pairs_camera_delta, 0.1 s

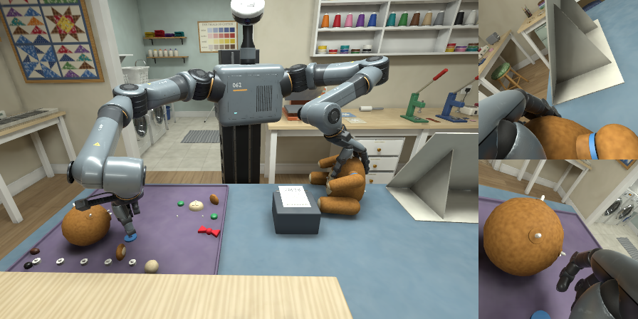R -303 179 627, 1 92 40, -56 -33 76, 28, tips 17 16 108, 27 77 109, 6 44 75, -13 40 66. L 361 41 756, 5 93 37, -95 16 -28, 94, tips 8 7 122, 29 -101 125, 6 -107 124, -18 -102 121. Base. Camera 469, -2 -91 -42

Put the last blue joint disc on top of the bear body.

R: position x=+2 y=+4 z=+4 grip=+1 thumb thumb_x=+0 thumb_y=+0 thumb_z=+0 index index_x=+0 index_y=+0 index_z=+0 middle middle_x=+0 middle_y=+1 middle_z=+0 ring ring_x=+0 ring_y=+0 ring_z=+0 | L: position x=+0 y=+4 z=+4 rotation rx=+0.2 ry=-0.1 rz=+0.6 grip=-15 thumb thumb_x=+7 thumb_y=-56 thumb_z=-3 index index_x=-2 index_y=+33 index_z=+2 middle middle_x=+0 middle_y=+22 middle_z=+1 ring ring_x=+0 ring_y=+9 ring_z=+2 | base forward=+0 left=+0 turn_left=+0.0
